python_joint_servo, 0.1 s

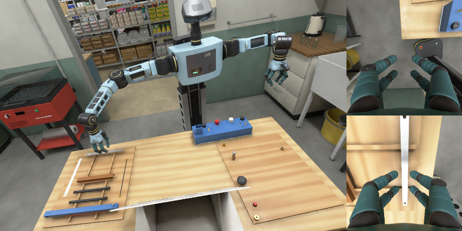R joints 102 101 -119 63 -84 74 -23, 259 -711 60, 0 1 -100, -96 27 0, 23, tips 19 -20 131, 19 19 131, -19 19 131, -19 -19 131. L joints 102 87 -88 125 -81 101 -66, 362 339 235, 0 0 -100, -26 -96 0, 29, tips 19 23 131, 19 -23 131, -19 -22 131, -19 22 131. Torso joints 716. Base. Camera 1089 -439 770, -79 16 -60, 30 94 -14
right.servo_j([1.782, 1.766, -2.079, 1.107, -1.466, 1.286, -0.393])
right.gripper.move(0.023)
right.move_thumb(0.019, -0.020, 0.131)
right.move_index(0.019, 0.019, 0.131)
right.move_middle(-0.019, 0.019, 0.131)
right.move_ring(-0.019, -0.019, 0.131)
left.servo_j([1.777, 1.513, -1.535, 2.188, -1.419, 1.759, -1.146])
left.gripper.move(0.029)
left.move_thumb(0.019, 0.023, 0.131)
left.move_index(0.019, -0.023, 0.131)
left.move_middle(-0.019, -0.022, 0.131)
left.move_ring(-0.019, 0.022, 0.131)
torso.move(0.716)
base.move(0.000, 0.000, 0.000)

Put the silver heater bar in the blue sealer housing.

right.servo_j([1.775, 1.753, -2.116, 1.081, -1.436, 1.246, -0.414])
right.move_thumb(0.019, -0.019, 0.131)
right.move_index(0.019, 0.020, 0.131)
right.move_middle(-0.019, 0.020, 0.131)
right.move_ring(-0.019, -0.020, 0.131)
left.move_middle(-0.019, -0.023, 0.131)
